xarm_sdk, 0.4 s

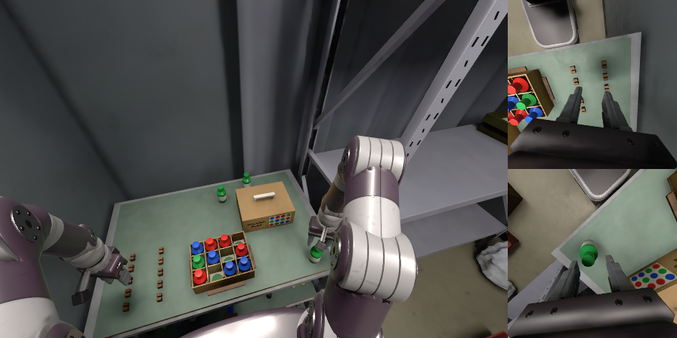R 337 -343 148, 0 1 -100, 48 88 1, 48. L 357 309 202, 1 0 -100, 33 95 0, 38. Base. Camera 22 -22 882, 70 -18 -69, -25 -97 0
right.set_servo_cartesian([336.8, -342.6, 148.5, 179.4, -0.1, 151.1])
right.set_gripper_position(433)
left.set_servo_cartesian([356.6, 309.0, 202.4, 179.8, 0.5, 160.9])
left.set_gripper_position(342)
base.move(0.0, 0.0, 0.0)

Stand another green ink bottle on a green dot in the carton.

right.set_servo_cartesian([336.7, -355.0, 147.5, 179.9, 0.1, 149.3])
left.set_servo_cartesian([356.8, 309.4, 202.2, 179.8, 0.5, 160.9])
base.move(0.1, 0.0, 0.0)
